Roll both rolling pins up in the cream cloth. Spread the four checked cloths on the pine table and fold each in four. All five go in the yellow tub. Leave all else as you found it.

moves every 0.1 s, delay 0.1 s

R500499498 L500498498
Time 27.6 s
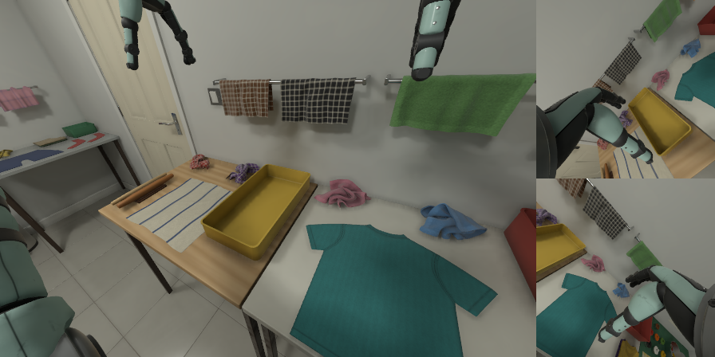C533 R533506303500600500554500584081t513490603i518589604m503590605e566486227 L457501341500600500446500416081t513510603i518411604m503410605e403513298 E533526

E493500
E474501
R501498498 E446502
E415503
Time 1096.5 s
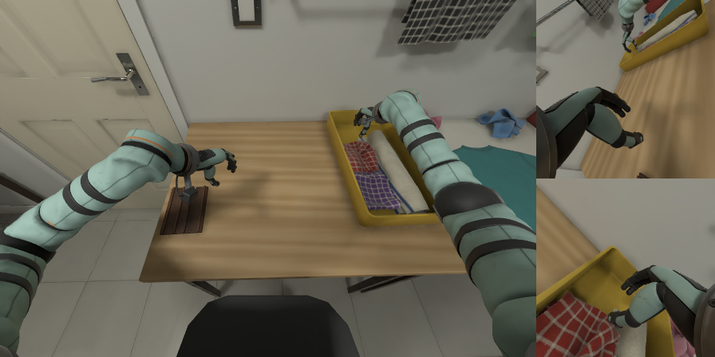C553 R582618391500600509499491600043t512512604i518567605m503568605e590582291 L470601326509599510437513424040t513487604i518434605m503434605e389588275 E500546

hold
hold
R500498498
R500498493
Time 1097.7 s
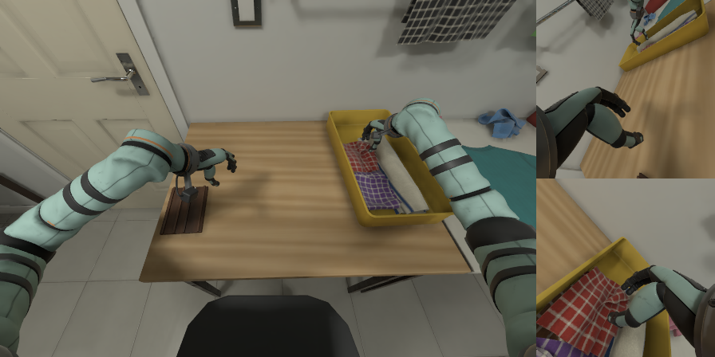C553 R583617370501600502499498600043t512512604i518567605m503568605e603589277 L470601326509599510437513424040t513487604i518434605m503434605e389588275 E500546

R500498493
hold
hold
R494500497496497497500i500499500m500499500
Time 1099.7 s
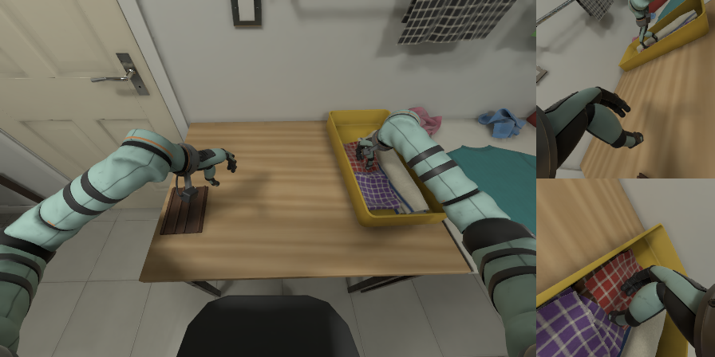C553 R581628360516597482488520597039t513513604i518565605m503565605e602590277 L470601326509599510437513424040t513487604i518434605m503434605e389588275 E500546

R509498495
R508499495
R508499495
R509498495
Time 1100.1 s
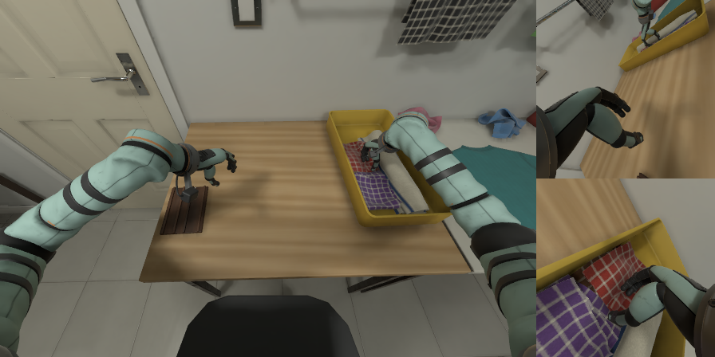C553 R585628358516597482488520597039t513513604i518565605m503565605e605590274 L470601326509599510437513424040t513487604i518434605m503434605e389588275 E500546

R509498494
R508499494
R508499495
R509498495
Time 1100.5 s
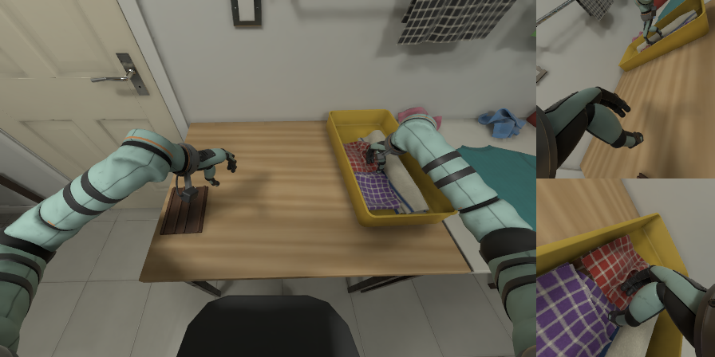C553 R589629356516597482488520597039t513513604i518565605m503565605e607589272 L470601326509599510437513424040t513487604i518434605m503434605e389588275 E500546

R509498495
R508498495
R508497495
R507496496
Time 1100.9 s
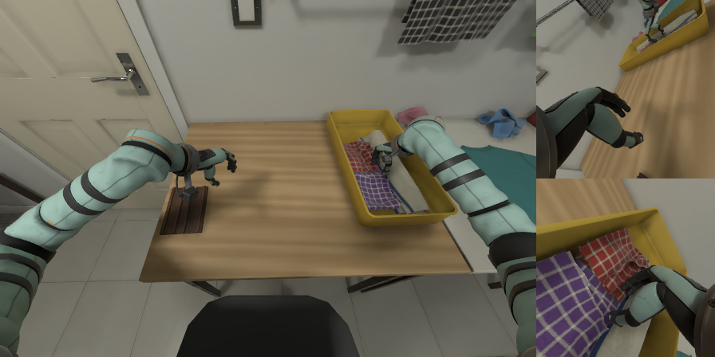C553 R593628354516597482488520597039t513513604i518565605m503565605e609589270 L470601326509599510437513424040t513487604i518434605m503434605e389588275 E500546

R505497497
hold
hold
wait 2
R499495499500496501500
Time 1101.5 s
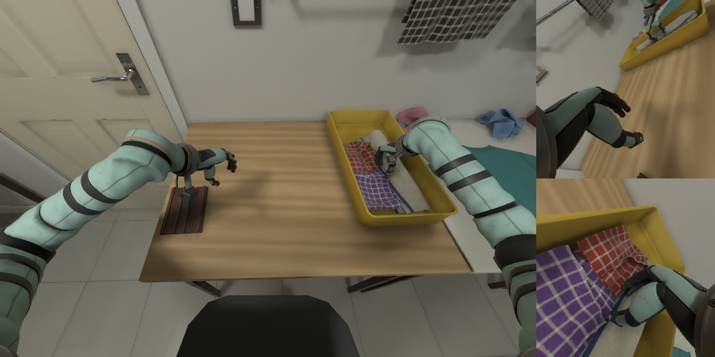C553 R595628353516597482488520597039t513513604i518565605m503565605e611588268 L470601326509599510437513424040t513487604i518434605m503434605e389588275 E500546

R498492500501492502500t500501500i500499500
R497490501502489502500m500499500
R496489502502486503500
R496489502502485504500t500504500i500497500m500498500
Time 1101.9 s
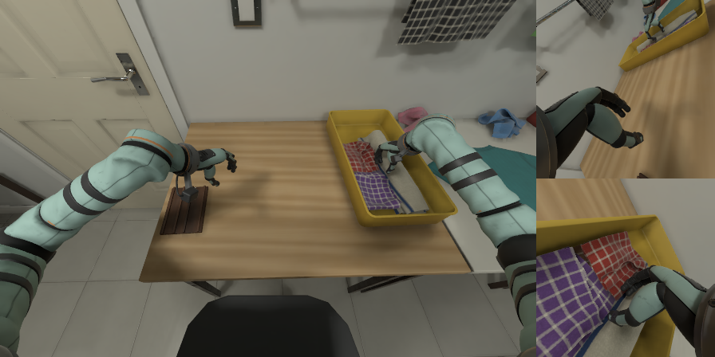C553 R594626354516597485477519596039t513514604i518565605m503565605e611587268 L470601326509599510437513424040t513487604i518434605m503434605e389588275 E500546

R496491502502485504500t500502500i500498500
R495494503501484504500t500504500i500497500m500498500
R495495503501484503500t500501500i500499500
R495497503501485503500
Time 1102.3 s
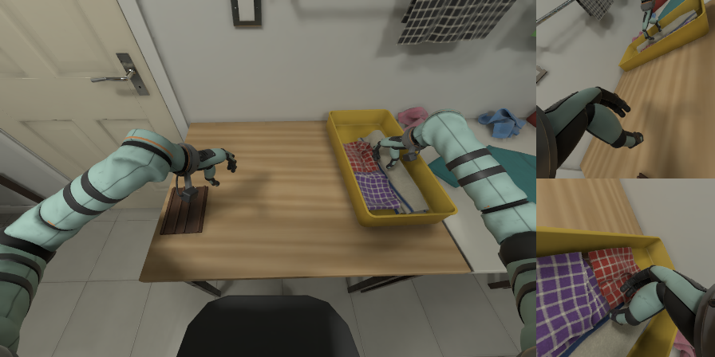C553 R592623356513599491454515588034t513516604i518563605m503563605e611586269 L470601326509599510437513424040t513487604i518434605m503434605e389588275 E500546

R495498504500485503500i500499500
R495498504500484503500m500499500
R494498504501484503500t500501500m500498500
R494498505501484503500t500504500i500497500
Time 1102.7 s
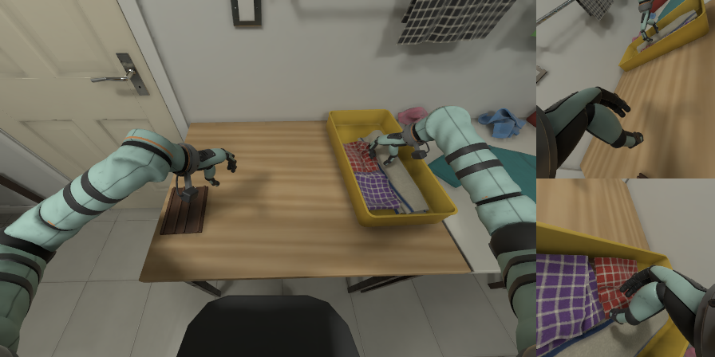C553 R590622358510599494434511574032t513517604i518561605m503562605e609586273 L470601326509599510437513424040t513487604i518434605m503434605e389588275 E500546

R494498505500484503500t500502500i500499500m500498500
R494498505500484503500t500503500i500497500
R494498505501484503500t500506499i500495499m500497499
R494498504501484502500t499500500i500499500m500499500
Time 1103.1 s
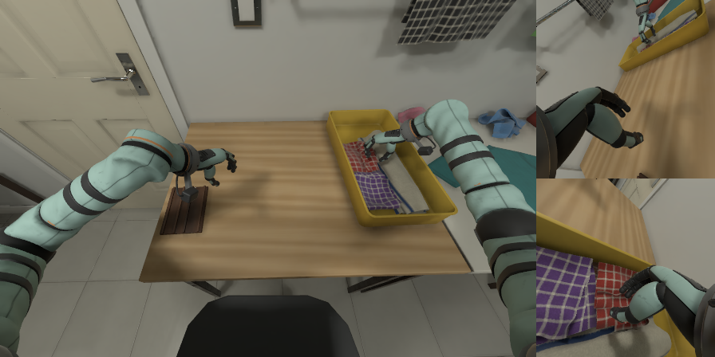C553 R588622361507600497417507555028t513519604i518559605m503560605e604584279 L470601326509599510437513424040t513487604i518434605m503434605e389588275 E500546

R495498504500485502500t500499500
R496498504500486502500
R495499504500486502500
R495501504501485502500i500501500
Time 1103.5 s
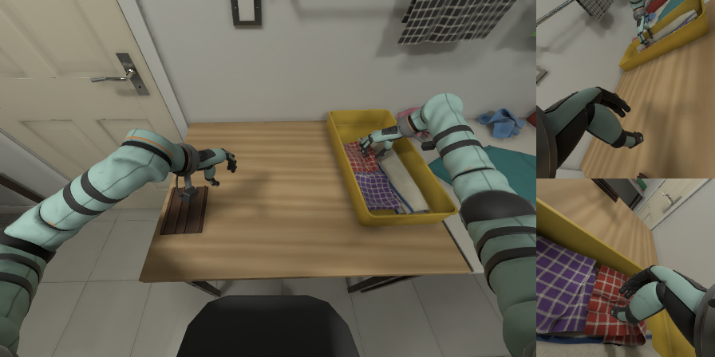C553 R586622363503600499406503534026t513520604i518558605m503559605e598580287 L470601326509599510437513424040t513487604i518434605m503434605e389588275 E500546

R496504504501486502500
R497508502500489501500
R497508499500493500500e469468524
R498503497500497499500e479477515
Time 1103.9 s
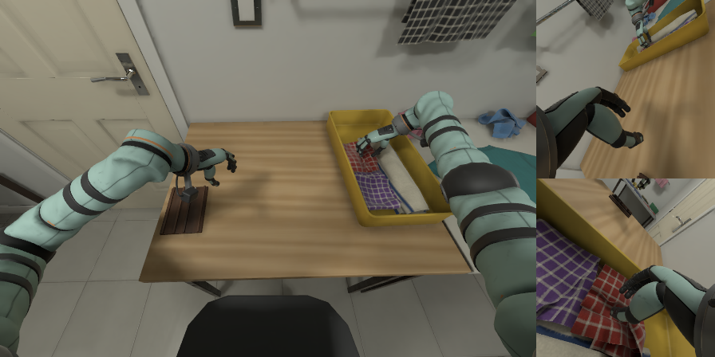C553 R584625366499600500401500514027t513520604i518559605m503559605e587571297 L470601326509599510437513424040t513487604i518434605m503434605e389588275 E500546

R499499496500499499500e492491506
hold
hold
hold
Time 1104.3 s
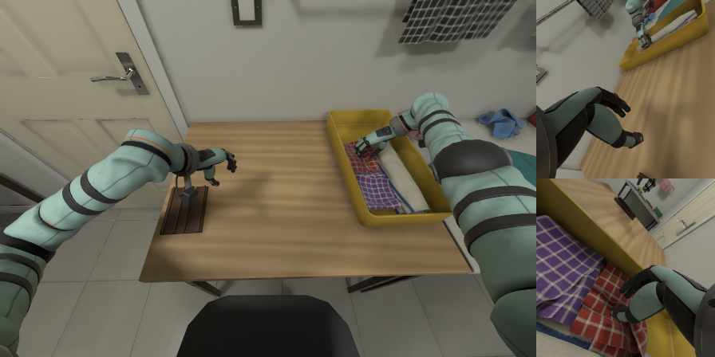C553 R584626366500600500401500510027t513520604i518559605m503559605e582564301 L470601326509599510437513424040t513487604i518434605m503434605e389588275 E500546

hold
R498499498503501500500e520531483
R499499497507501499500e531548471
R501499494510501499500
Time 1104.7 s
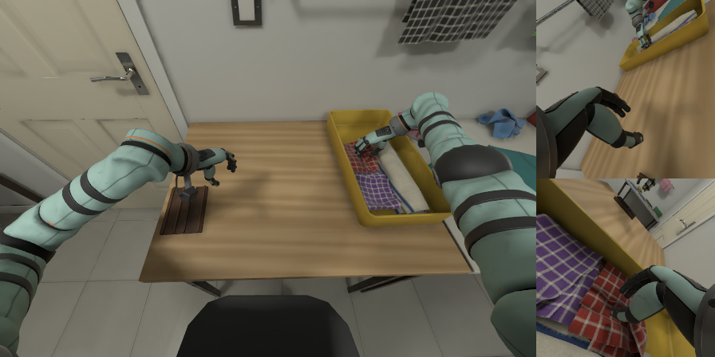C553 R584626366500600501401500511027t513520604i518559605m503559605e586570298 L470601326509599510437513424040t513487604i518434605m503434605e389588275 E500546

R500500494512502499500
R499501495512502499500
R499501497509501500500
R499503498505501500500
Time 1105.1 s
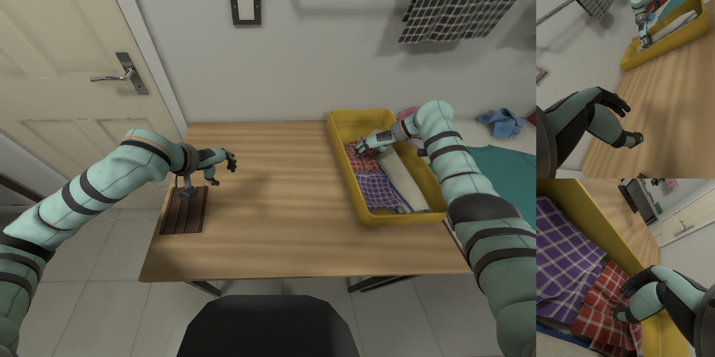C553 R583627365503598518401501513027t513520604i518559605m503559605e596585285 L470601326509599510437513424040t513487604i518434605m503434605e389588275 E500546

R500504498
R500505498
R500504498
R500502498
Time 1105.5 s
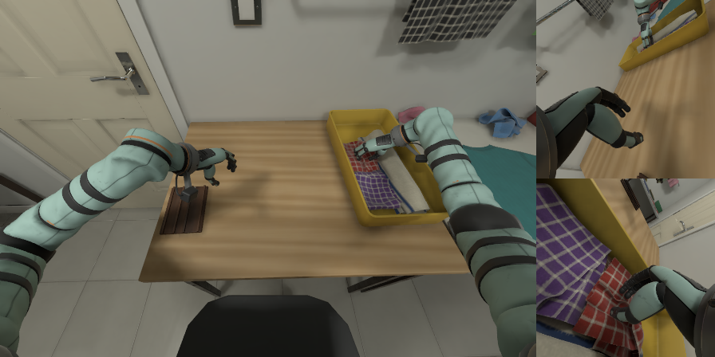C553 R584629365503597522401500514027t513520604i518559605m503559605e597588283 L470601326509599510437513424040t513487604i518434605m503434605e389588275 E500546

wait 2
R499498499
Rt500501500i500498500m500498500
Rt500503500m500499500
Rt500501500i500499500m500499500
Rt500503500i500497500m500499500
Rt500509498i500494498m500496499
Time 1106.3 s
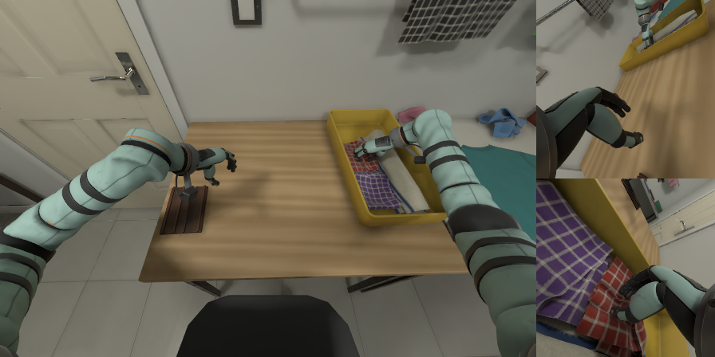C553 R584630365503597522401500514023t513522604i518557605m503558605e597588283 L470601326509599510437513424040t513487604i518434605m503434605e389588275 E500546

R499498499t500502500i500498500m500497500
Rt500505499i500497499m500498499
R499498498t500497501i500502501m500500501
R499498498t500501500i500499500m500499500
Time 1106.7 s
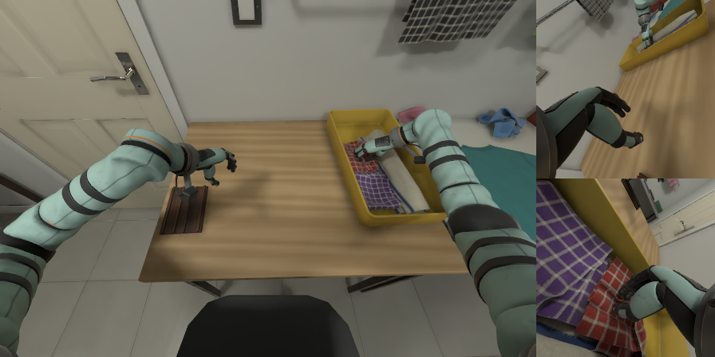C553 R584630365503597522401500514016t513526604i518554605m503555605e596588283 L470601326509599510437513424040t513487604i518434605m503434605e389588275 E500546

Rt501510497i500493498m500496499
Rt500499500i500501500m500499500
R499498499t500506498i500497499m500498499
Rt499495502i500503502m500501501
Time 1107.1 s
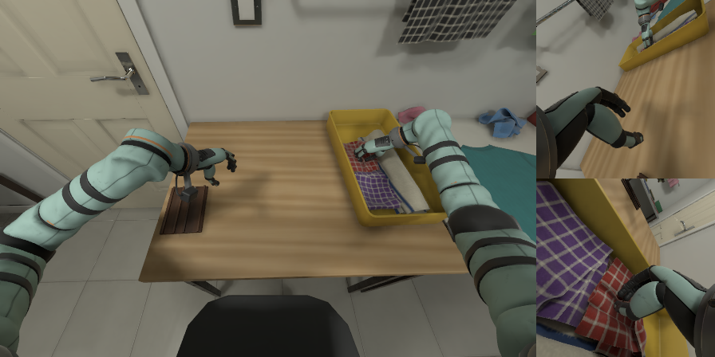C553 R583630365503597522401500514008t514531603i518550604m503553604e597588283 L470601326509599510437513424040t513487604i518434605m503434605e389588275 E500546

Rt500498501i500501501
Rt501506498i500496498m500497499
Rt500498501i500499500m500499500
Rt500506499i500495499m500498499
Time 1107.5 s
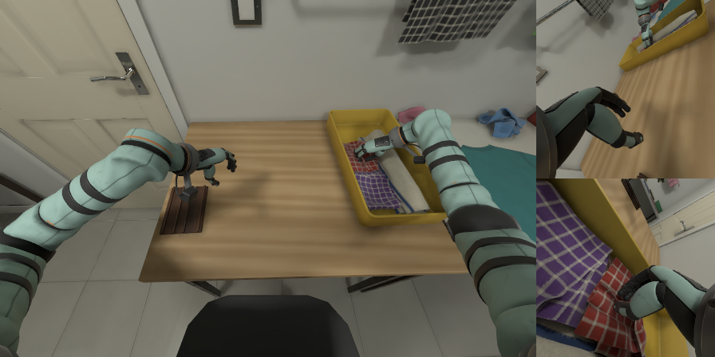C553 R583630365503597522401500514008t513531603i518550604m503552605e597588283 L470601326509599510437513424040t513487604i518434605m503434605e389588275 E500546

R499499499t499495502i500504502m500501501
Rt500499500i500501500
R499498498t501510497i499494498m500496499
Rt502522491i499485494m500492497
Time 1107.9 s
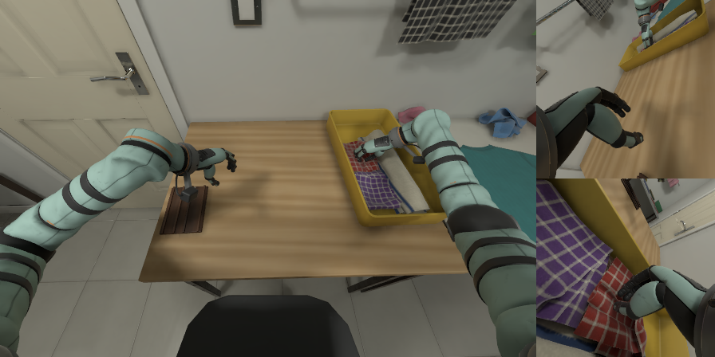C553 R583630365503597522401500514010t513529604i518551605m503552605e596588283 L470601326509599510437513424040t513487604i518434605m503434605e389588275 E500546

Rt504529485i499481491m500489495
R499498499i499483492
Rm501494497
Ri498483492
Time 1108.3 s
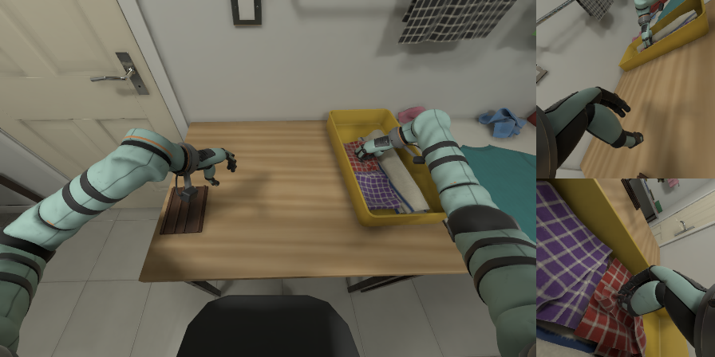C553 R583630365503597522401500514000t513541600i519545603m503546603e597588283 L470601326509599510437513424040t513487604i518434605m503434605e389588275 E500546

R499498499t504519489m501492497
Ri497485492
hold
Ri498484491m500491496
Rt505518489m500490496
hold
